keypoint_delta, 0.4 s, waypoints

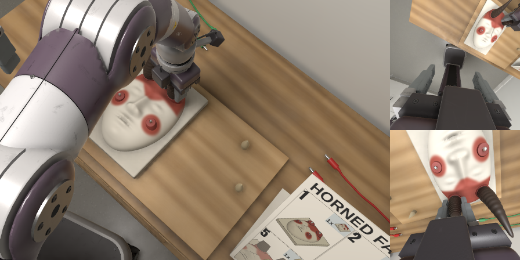R 0 752 371, 0 100 -1, -65 0 76, 31. L -281 492 300, 0 100 0, 91 0 -42, 94. Base. Camera 857, 6 94 35, 100 -6 0

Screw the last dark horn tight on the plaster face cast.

R500500501537500479461500518 L500500500 B500500500
